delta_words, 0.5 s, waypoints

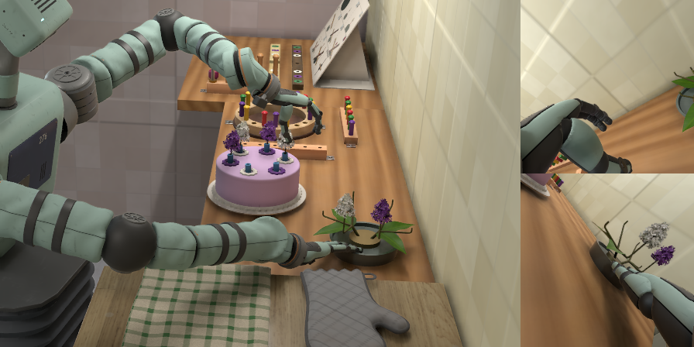R 160 877 1460, 30 94 18, 79 -35 50, 25, tips 47 87 62, 23 121 81, 4 129 85. L 118 673 1706, 25 97 3, -90 24 -37, 52, tips 13 -7 104, 20 -72 105, 5 -71 106. Base. Camera 857, 2 41 91, 100 -4 0

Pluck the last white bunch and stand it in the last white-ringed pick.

R down 2 tipaway 0 close 2t500500500i499499502m500496505 L right 43 down 5 near 111 tipaway 2 cw 19 tipright 1 open 1t500500500i500500500m500500500 B500500500
